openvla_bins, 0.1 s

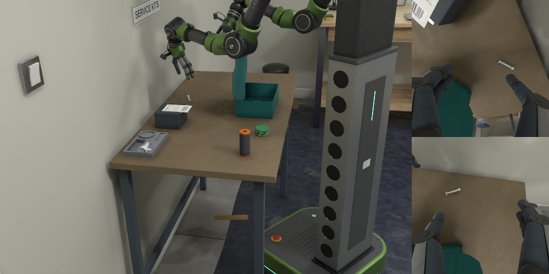R 56 -460 2211, -46 63 63, 13 -65 75, 126, tips 0 -75 146, 12 74 147, -12 74 147. L -100 -292 2087, 28 84 46, -50 -28 82, 94, tips 0 56 146, 12 -55 146, -12 -55 147. Base. Camera 1596, -4 -90 -43

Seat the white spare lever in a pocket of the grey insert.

128 130 129 128 128 128 255 128 128 128 128 128 128 128 128 128 128 130 129 128 128 128 190 128 128 128 128 128 128 128 128 128 128 128 128
